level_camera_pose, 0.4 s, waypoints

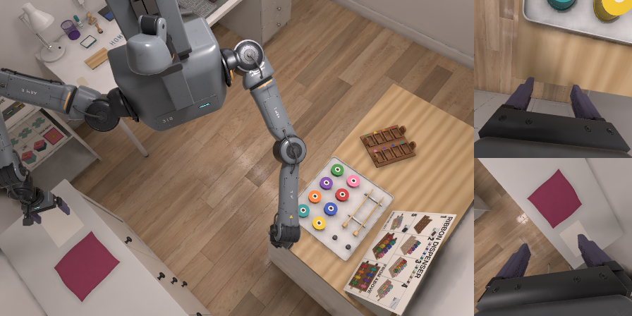R -797 1122 335, -5 99 -16, -94 -11 -33, 94. L 67 1425 289, 9 99 10, 74 0 -68, 73. Base. Camera 1472, -8 90 43, 100 9 0
R301780334495599484406489467094 L517856322509599510574500432073 B500500500

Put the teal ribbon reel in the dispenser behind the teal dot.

L529852323473596492578517440073
